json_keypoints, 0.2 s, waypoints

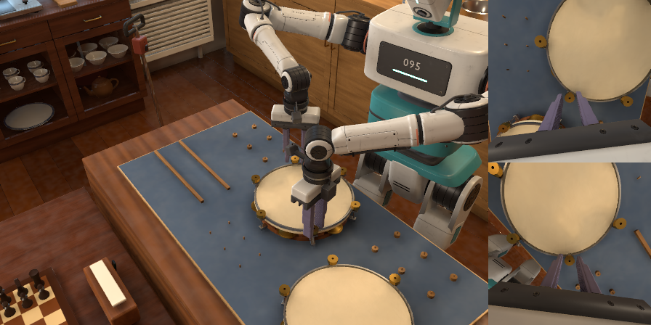R 373 -195 74, 0 1 -100, 57 -82 -1, 34. L 553 25 76, 0 0 -100, -100 -5 0, 34. Base. Camera 1224 536 953, -52 -58 -62, -72 69 -5
{"right": {"points": [372.9, -196.1, 194.5, 357.3, -173.1, 74.7, 387.9, -217.7, 74.3]}, "left": {"points": [552.8, 25.4, 196.2, 526.2, 23.8, 76.1, 579.8, 26.6, 76.2]}, "base": [0.0, 0.0, 0.000]}

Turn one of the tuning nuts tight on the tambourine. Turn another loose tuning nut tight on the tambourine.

{"right": {"points": [372.2, -195.7, 194.7, 356.6, -183.6, 74.7, 388.0, -207.0, 74.7]}, "left": {"points": [552.7, 25.3, 195.9, 534.9, 18.0, 75.8, 570.9, 32.4, 75.9]}}
